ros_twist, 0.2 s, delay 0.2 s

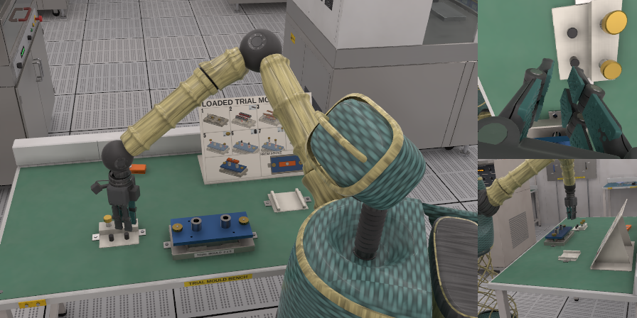R 704 -324 97, -1 2 -100, 1 -100 -2, 21. Base. Camera 140 754 1122, 17 -81 -56, -97 -23 3

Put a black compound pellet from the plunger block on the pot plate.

twist: {linear: {x: 0.011, y: -0.014, z: -0.065}, angular: {x: 0.00, y: -0.01, z: 0.48}}
gripper: {position: 0.021}
cmd_vel: {linear: {x: 0.000, y: 0.000}, angular: {z: 0.00}}
